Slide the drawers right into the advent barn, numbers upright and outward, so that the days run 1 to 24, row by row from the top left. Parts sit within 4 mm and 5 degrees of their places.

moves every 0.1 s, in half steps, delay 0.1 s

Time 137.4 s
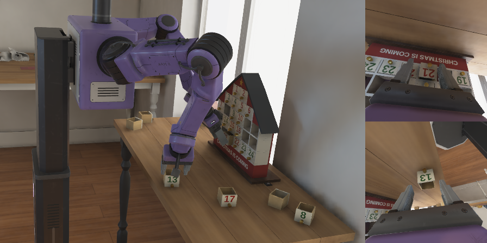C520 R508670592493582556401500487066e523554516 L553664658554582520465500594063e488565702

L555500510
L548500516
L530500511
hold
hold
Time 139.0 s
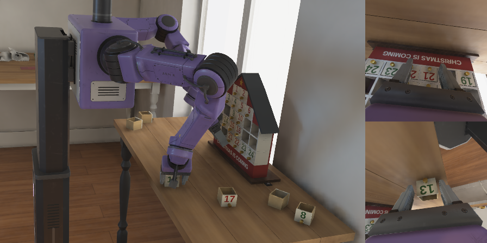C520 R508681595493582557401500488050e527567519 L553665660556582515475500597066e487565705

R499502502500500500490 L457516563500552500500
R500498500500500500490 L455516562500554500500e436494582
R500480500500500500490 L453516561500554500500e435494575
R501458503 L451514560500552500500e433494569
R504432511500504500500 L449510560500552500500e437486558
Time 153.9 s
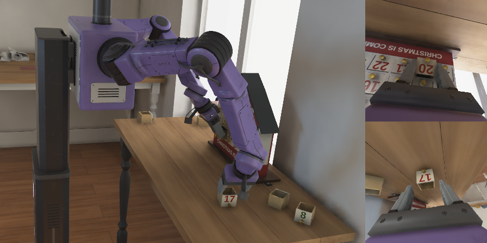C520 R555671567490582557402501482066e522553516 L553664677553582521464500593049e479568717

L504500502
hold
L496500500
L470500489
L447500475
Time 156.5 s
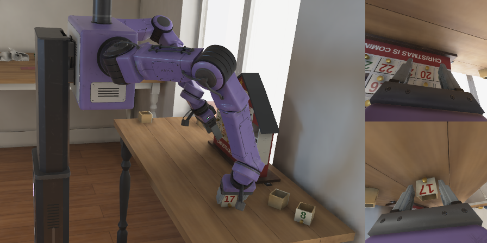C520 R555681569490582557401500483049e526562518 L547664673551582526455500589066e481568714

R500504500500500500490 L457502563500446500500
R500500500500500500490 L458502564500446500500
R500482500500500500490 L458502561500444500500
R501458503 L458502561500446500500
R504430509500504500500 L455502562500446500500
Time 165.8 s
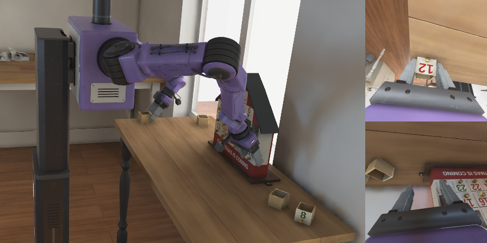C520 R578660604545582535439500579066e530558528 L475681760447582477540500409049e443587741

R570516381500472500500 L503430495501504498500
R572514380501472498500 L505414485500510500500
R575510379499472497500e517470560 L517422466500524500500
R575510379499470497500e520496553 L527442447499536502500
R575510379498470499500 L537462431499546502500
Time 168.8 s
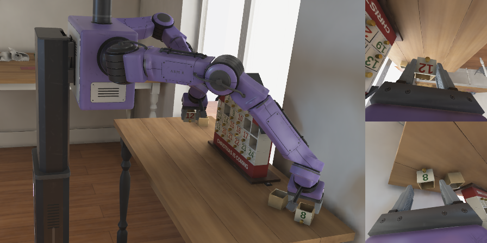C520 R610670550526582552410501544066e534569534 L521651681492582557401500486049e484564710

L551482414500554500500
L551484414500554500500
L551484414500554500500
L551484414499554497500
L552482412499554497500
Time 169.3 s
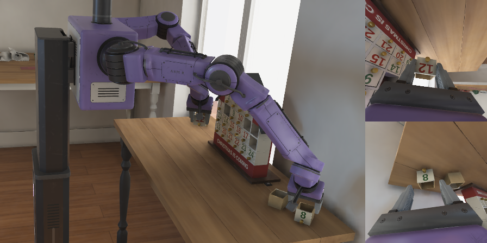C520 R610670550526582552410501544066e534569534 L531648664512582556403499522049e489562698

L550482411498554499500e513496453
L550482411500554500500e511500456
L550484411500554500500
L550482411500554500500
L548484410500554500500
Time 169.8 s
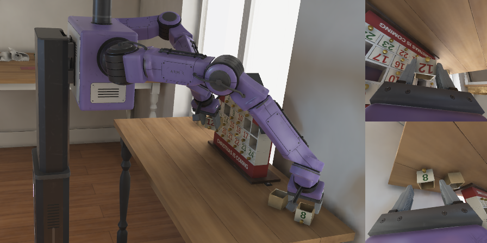C520 R610670550526582551410501544066e534569534 L541644647532582548417500556049e492561688

L548482410498554499500
L549482408498554499500
L551482409499554497500
L553484413501552498500
L561486428501546498500
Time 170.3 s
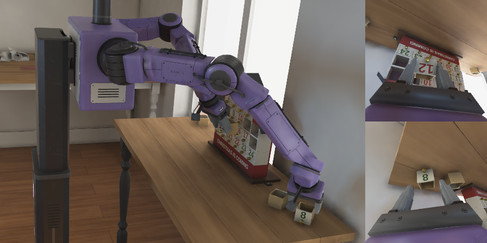C520 R610670550526582551410501544066e534569534 L551641629547582533442500582049e493561681

L567488449500538500500
L558492474498526499500
L546496494
L526498502
hold
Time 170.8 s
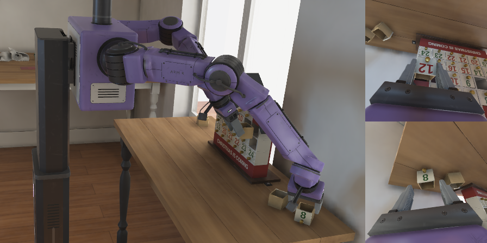C520 R610670550526582552410501544066e534569534 L562639619553582521464500593049e494564676

hold
hold
L505498503
L510498507502500501500
L520498510
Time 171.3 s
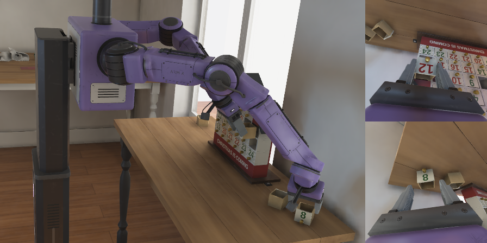C520 R610670550526582552410501544066e534569534 L564639620554582520464500593049e494564676

L525500513
L522500509
hold
hold
hold
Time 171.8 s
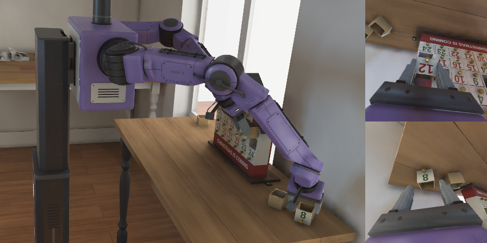C520 R610670550526582552410501544066e534569534 L568639621553582521464500593049e494565675

hold
L511500505
L524500510
L534500513
L534498513
L526498511
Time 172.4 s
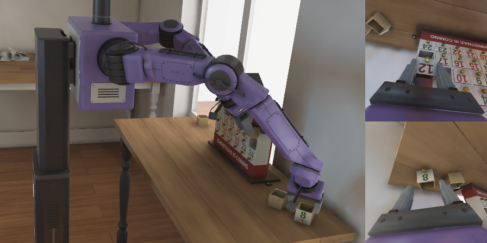C520 R610670550526582552410501544066e534569534 L572639623553582521464499593049e494566675

L517498506500500500514
hold
hold
hold
L496500500
L471500490e500498509
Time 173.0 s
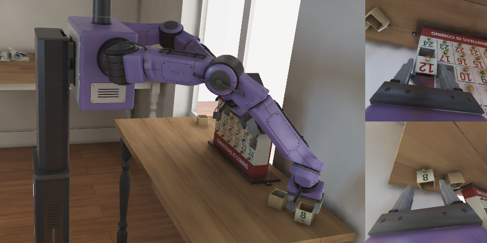C520 R610670550526582552410501544066e534569534 L574639624553582521464499593063e495567674

L447500484
L438500502
L451498529
L489498544
L527500543
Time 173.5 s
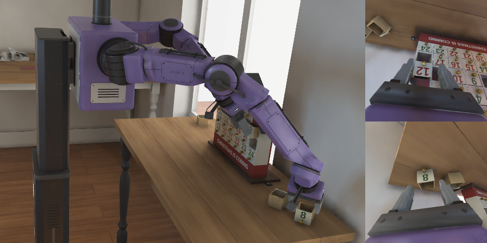C520 R610670550526582552410500544066e534569534 L567639624554582521464499593063e494565678

L546500533
L545502523
L530500511
hold
L505498503
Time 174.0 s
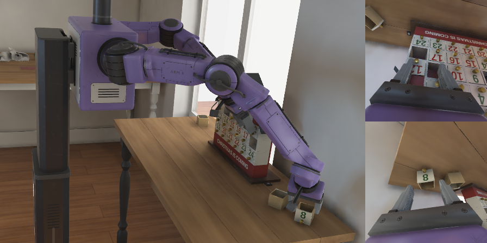C520 R610670550526582552410500544066e534569534 L573639630553582521464499593063e494566681

hold
hold
hold
R505530507500504500500 L483500494500500500509
R510556516500506500500 L464500491
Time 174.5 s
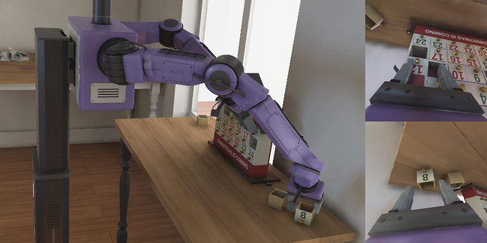C520 R610670550526582552410501544066e534569534 L573639630553582521464499593063e494566681

R511570519 L445498497499500497500
R509562518 L436494515501502494500
R506540510 L431490552504502488500
R501522507500500500460 L426486588505504485500e469460596
R500508504500500500460 L428486616506504483500
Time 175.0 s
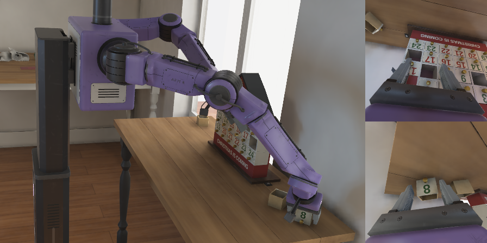C520 R612681553527582551411500546062e535580537 L563638633557580521465500594072e493562686

R499502502500500500460 L429488630507506481500
R500502500500500500490 L435492637508506479500
R500502500500500500490 L442496632507506481500
R500502500500500500490e496500491 L457498597505504487500
Re492502480
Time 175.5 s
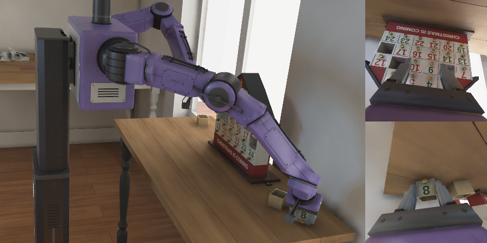C520 R612681553527581552411500546049e535582537 L550636658568570522469500595072e482554708

Re489506470 L491500522
Re486508466
Re484510465
Re481516461
Re481516466
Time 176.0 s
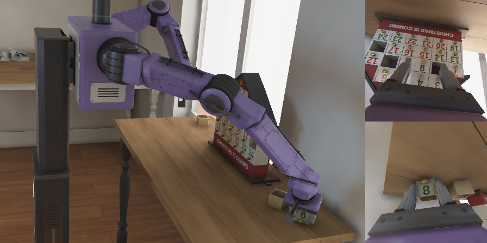C520 R612681554526582552411500546049e533583532 L548635662569569522470500595072e478552714

Re481518468
Re480520469
Re481522472
Re481524475
Re482526478
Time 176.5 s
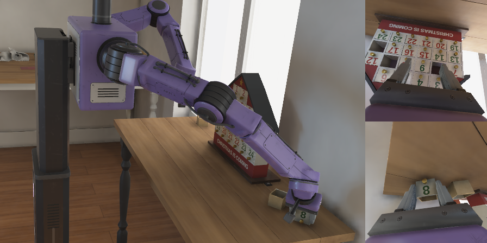C520 R612681554526582551411500546049e530586526 L548636662569569522470500595072e478552714

Re481528479
R501494498e482520478 L496502512501500498500
R501476498e485498472 L484504553504502493500e470502541
R498450499e486472466 L473506596505504487500e439506572
R490420506500500504500e485448459 L464510628505508482500e412510594
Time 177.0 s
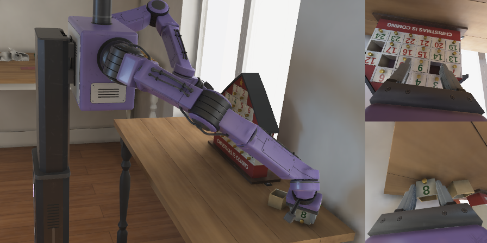C520 R612680553526582551411500546049e527590522 L547636666570567522470500595072e477552715

R473406518501500512500e483438458 L461514642506510480500e396516598
R449416535503498526500e485442463 L465520644505512482500e384526596
R425436547503496538500 L470526642502514487500e375532587
R408456557502494548500 L476532640502514496500e369530577
R401464562498494553500 L479538642499514506500
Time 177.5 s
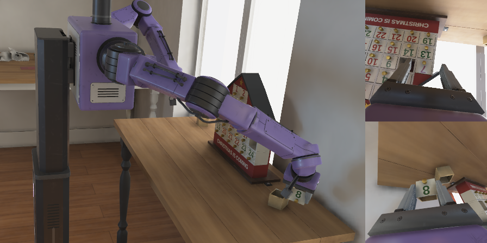C520 R604665558515584552412488545049e524580514 L541639693579558518477500597072e458556734

R398468567493494553500 L481544643497512514500
R398468569487494552500 L486546643495510518500
R398468572483494552500 L490550643496510521500
R398468572477494549500 L495552641496508521500
R399468574472492546500 L500554641496508521500
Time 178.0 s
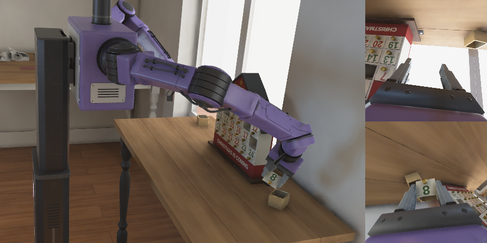C520 R585658571484587547419462544049e525573515 L538648721574566511485500599072e438559742

R400470577468492542500 L503558640498506521500
R402470582461492536500e529462557 L507560640498506521500
R403470585456494529500 L511564638498506521500
R407470590452494520500 L514572635498506521500
R411470592450494510500 L514574622499504520500
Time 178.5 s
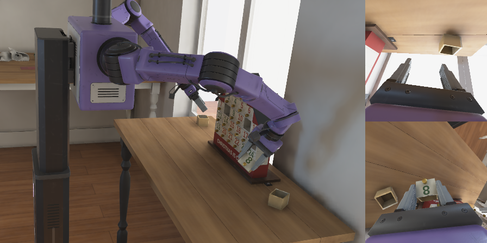C520 R566652587461589525428454552049e530566524 L539660749564576506490500599072e445556739

R416470594450496501500 L512560591499504515500
R422472597451498491500e518440615 L509542556
R430474599454500481500e510440622 L504522527
R436476600460502473500e499440625 L502510510501500503500
R444480602466506465500e488438624
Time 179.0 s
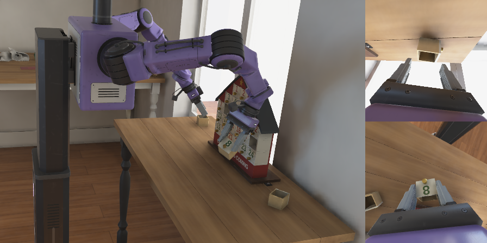C520 R550647606463593493426475562049e535554545 L541670763558581504492500600072e458563735

R451482601474508458500e478440623
R460484601483510453500e468442616
R464486601491512451500e460446610
R471486597499514450500e453450602
R473488596505514451500e449454595
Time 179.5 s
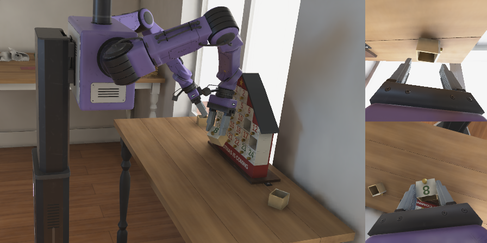C520 R542644626490597480428507569049e531543568 L541670764558582504492500600072e459564734

R480488593511516452500e445458586
R482490592516516454500
R486490589523516455500e444468570
R488492586528516458500e445474564
R489492584531518462500e442476560
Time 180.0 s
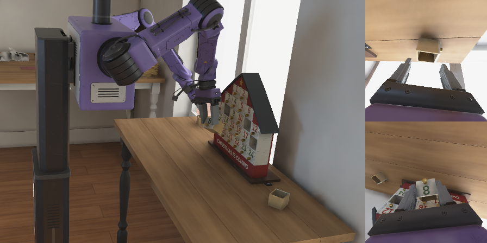C520 R538642644520597487441522577049e520534586 L541670764558582505492500600072e459564734

R492492581534518464500e441480558
R493492580537518467500e452488550
R495492580540516471500e467500539
R498492580541516472500e483510529
R505494579541516476500e497522523
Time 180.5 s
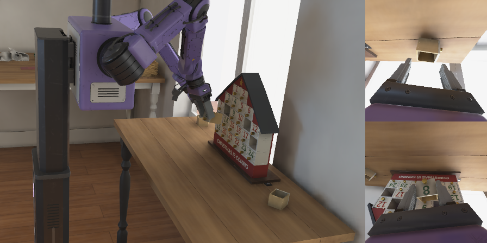C520 R537640660542591506455515588049e510531597 L541670764558582505492500600072e459564734

R521494573538514479500e512530515
R535494563531510484500e523536507
R538496544521506490500e530534499
R534498526e528528494
R523498512505502498500e519518494
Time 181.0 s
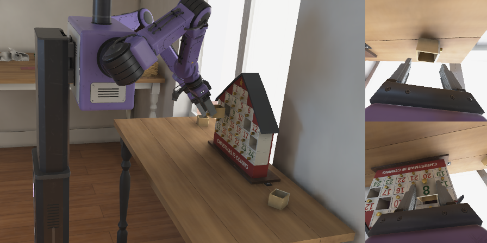C520 R541639673553582520463501593049e512537600 L541670764558582504492500600072e459564734

Re511510496
hold
hold
hold
R506498501
R512498504498502499500
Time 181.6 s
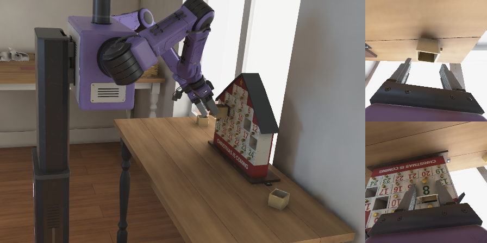C520 R543639674554582521464500593049e514539599 L541670764558582504492500600072e459564734

R521498506
R527498509
R523498507500500500500
hold
hold
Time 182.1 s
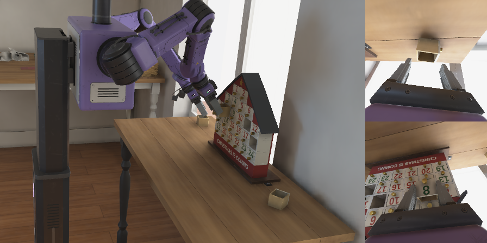C520 R547639675554582520465501594049e515540599 L541670764558582505492500600072e459564734

R502500501
hold
hold
hold
R512500504
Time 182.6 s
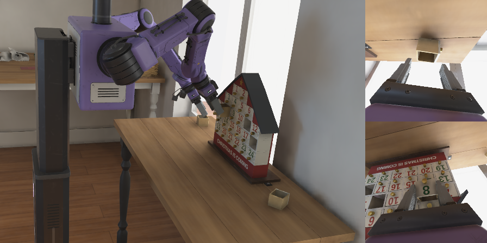C520 R548639675554582520465500593049e515541599 L541670764558582505492500600072e459564734

R524500510
R532500512
R534500513e514522498
R527500509
R517500506500500500514
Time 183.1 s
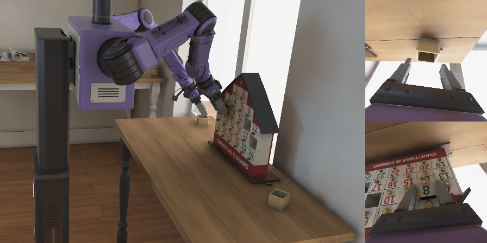C520 R552639677554582520465500594049e516543599 L541670764558582505492500600072e459564734

hold
hold
hold
R495500497
R472500488
R450500475
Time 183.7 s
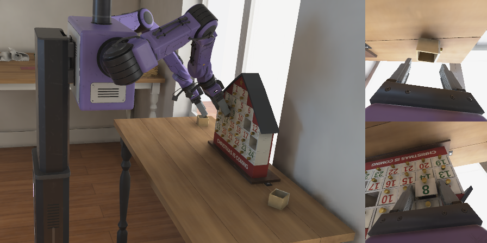C520 R554639678554582520465501594063e518544599 L541670764558582504492500600072e459564734

R455500457
R481498445e500466473
R522498462e515488471
R550500485e523512480
R557502507
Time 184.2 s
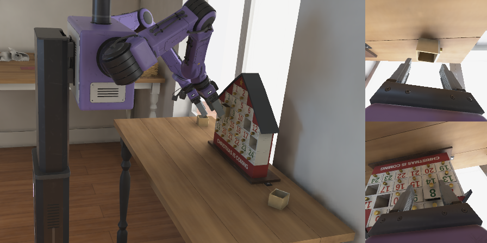C520 R548639671554582520464500593063e516539596 L541670764558582504492500600072e459564734

R549502514
R530500511
R515498505
hold
hold
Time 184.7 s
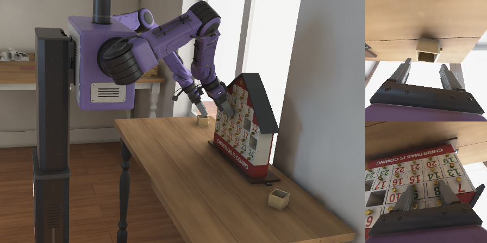C520 R557639672554582520465501594063e519542595 L541670764558582504492500600072e459564734

hold
hold
R483500494500500500509 L500522500500494500500
R467500485 L498540499500488500500
R452502467500504500500e486470493 L498552499
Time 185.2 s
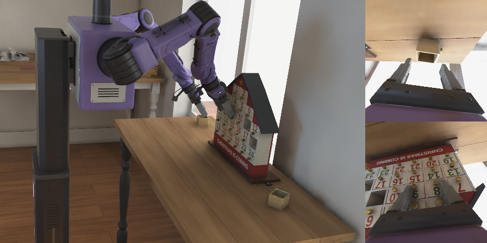C520 R556639672554582520465500594072e519542595 L541672764557582505491500600072e459564734

R451502446500510500500e485462486 L499546502
R462504411502520501500e489456472 L499530502
R478506379501528503500e491452460 L500516500500498500460
R495512356503536504500e496454451 L501506498500500500460
R509516345500540504500e500460446 L499502497500500500460
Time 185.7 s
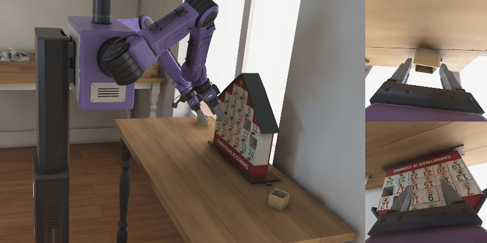C520 R549640657555582515474500597072e517535592 L541679764557582507487500599057e460571734

R521522345500542504500e507470447 L498502499500500500490
R530526349500542504500e511480447 L500498500500500500490
R541530353501542503500e517490448 L500480500500500500490
R551534355499542502500e521500450 L500456500
R563536359500542500500e526510453 L498430490500496500500
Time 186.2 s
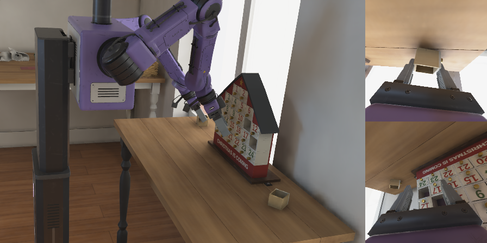C520 R554644628555583501501498600072e518529581 L541678764557582507487500599055e460570734

R570540363498542499500e530518455 L496416478500490500500
R579542372498540499500e535526457 L490430450500478500500
R586544380498538499500e536534460 L484454425500466500500
R593546388498538499500e538542465 L477478403500458500500e490452493
R599550393498536499500e539550468 L476492393500452500500e494472495
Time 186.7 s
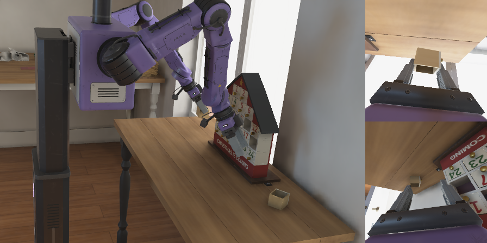C520 R568652603553583486528498596072e524532572 L539665756556581515475500597055e458556733

R605552399496536498500e539558473 L474496388499452502500e505484491
R609556405496534498500e539568477 L474500388499450502500
R612562413497532496500e539580481 L475500386499452502500
R607566422497528496500 L474500388500450500500
R584558440499522497500 L472500387500450500500
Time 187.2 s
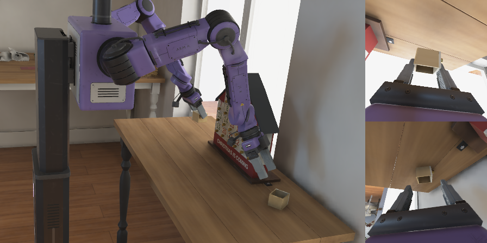C520 R589663584549582472550500587072e532544567 L534665734548582532445500583055e460552731

R558542462499514497500 L472502387500450500500
R530524481 L472500387500452500500
L470500386500452500500
L469500385500452500500
L470500386500450500500
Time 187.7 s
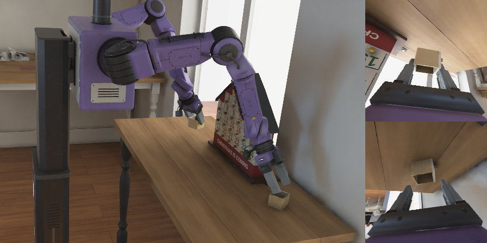C520 R598670577548582467557500582072e535555566 L529665712535582546420501561055e472551721

L471502384500450500500
L471502384500450500500
L471508384499452502500
L471516389499454502500
L476544409499462502500
